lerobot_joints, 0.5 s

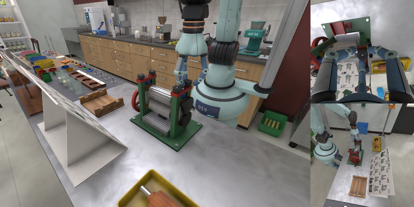R joints -6 -6 117 -1 60 -46, 339 36 229, -1 0 -100, 60 80 -1, 35, tips 0 -25 147, 22 12 147, -22 12 147. Torso joints 208. Base. Camera 751 278 424, -61 -59 -52, -69 72 -1
{"j1.pos": -6.1, "j2.pos": -6.4, "j3.pos": 116.6, "j4.pos": -1.2, "j5.pos": 60.2, "j6.pos": -46.3, "grip.pos": 24, "thumb_x.pos": 0.0, "thumb_y.pos": -25.3, "thumb_z.pos": 146.8, "index_x.pos": 21.9, "index_y.pos": 12.5, "index_z.pos": 146.8, "middle_x.pos": -22.1, "middle_y.pos": 12.2, "middle_z.pos": 146.6, "t1.pos": 207.6, "forward.pos": 0.0, "left.pos": 0.0, "turn_left.pos": 0.0}

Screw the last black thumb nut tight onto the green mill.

{"j1.pos": -6.1, "j2.pos": -6.5, "j3.pos": 116.7, "j4.pos": -1.2, "j5.pos": 59.9, "j6.pos": -114.9, "grip.pos": 19, "thumb_x.pos": 0.0, "thumb_y.pos": -19.3, "thumb_z.pos": 146.8, "index_x.pos": 16.9, "index_y.pos": 9.5, "index_z.pos": 146.8, "middle_x.pos": -17.8, "middle_y.pos": 9.9, "middle_z.pos": 146.7, "t1.pos": 207.6, "forward.pos": 0.0, "left.pos": -0.2, "turn_left.pos": 0.0}
